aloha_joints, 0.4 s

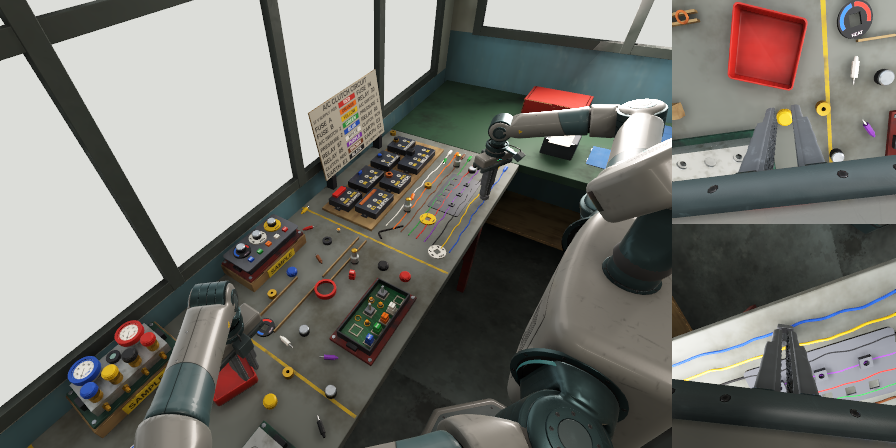R joints 70 93 -85 102 -92 74 -143, 406 -651 29, 0 0 -100, 47 88 0, 7. L joints 103 52 -110 103 -84 79 49, 599 326 114, 0 0 -100, 0 -100 0, 20. Torso joints 716. Camera 166 483 907, 47 -56 -69, -81 -59 -7
[1.795, 0.904, -1.913, 1.798, -1.473, 1.376, 0.858, 0.16, 1.218, 1.631, -1.490, 1.784, -1.610, 1.296, -2.495, 0.05, 0.716]

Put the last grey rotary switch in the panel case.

[1.795, 0.905, -1.913, 1.799, -1.473, 1.376, 0.858, 0.16, 1.236, 1.643, -1.462, 1.794, -1.599, 1.342, -2.498, 0.00, 0.716]
